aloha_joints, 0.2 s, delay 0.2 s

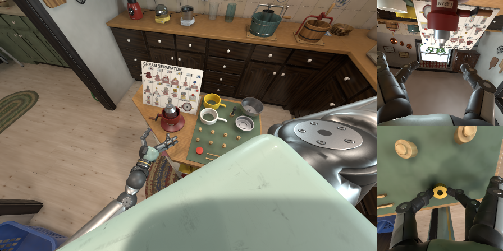R joints 61 99 -126 134 -31 -35 -115, 142 -397 28, 0 1 -100, -79 -62 -1, 23, tips 0 -22 144, 23 97 134, 0 19 146, -23 97 134. L joints 12 37 -73 110 29 0 -65, 466 -47 170, 72 -69 0, 69 72 -1, 88, tips 0 54 145, 23 -102 129, 0 -52 147, -23 -102 129. Torso joints 827. Base. Head -29 57. Camera 113 -35 740, 47 -26 -84, -48 -88 0
[0.207, 0.641, -1.273, 1.919, 0.512, 0.001, -1.130, 0.70, 0.000, 0.054, 0.145, 0.023, -0.102, 0.129, 0.000, -0.052, 0.147, -0.023, -0.102, 0.129, 1.069, 1.733, -2.205, 2.342, -0.539, -0.606, -2.013, 0.18, 0.000, -0.022, 0.144, 0.023, 0.097, 0.134, 0.000, 0.019, 0.146, -0.023, 0.097, 0.134, 0.827, 0.000, 0.000, 0.000, -0.500, 1.001]

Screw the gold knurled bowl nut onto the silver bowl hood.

[0.213, 0.595, -1.271, 1.871, 0.507, -0.006, -1.119, 0.70, 0.000, 0.054, 0.145, 0.023, -0.102, 0.129, 0.000, -0.052, 0.147, -0.023, -0.102, 0.129, 1.082, 1.781, -2.142, 2.390, -0.636, -0.594, -1.981, 0.06, 0.000, -0.002, 0.136, 0.023, 0.087, 0.141, 0.000, -0.011, 0.132, -0.023, 0.088, 0.140, 0.827, 0.000, 0.000, 0.000, -0.499, 1.001]
